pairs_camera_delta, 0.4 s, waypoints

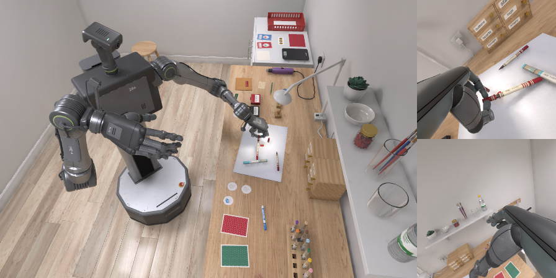R -128 -31 767, 70 -4 71, 62 52 -58, 114, tips 18 -13 147, 25 124 148, 5 125 149, -15 125 145, -33 123 122. L 317 -12 1672, 7 57 82, -99 -5 13, 0, tips 21 -42 127, 22 -65 130, 8 -54 74, -12 -51 67, -26 -49 60. Camera 2102, -5 -64 -77

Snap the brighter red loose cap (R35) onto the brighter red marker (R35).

R: position x=+0 y=+0 z=+0 rotation rx=+0.0 ry=+0.1 rz=-0.1 | L: position x=+1 y=-4 z=-79 rotation rx=+30.3 ry=+7.6 rz=+0.0 thumb thumb_x=+1 thumb_y=-5 thumb_z=-2 index index_x=+1 index_y=+5 index_z=-3 middle middle_x=+0 middle_y=+0 middle_z=+0 ring ring_x=+0 ring_y=+0 ring_z=+0 little little_x=+1 little_y=+0 little_z=+0
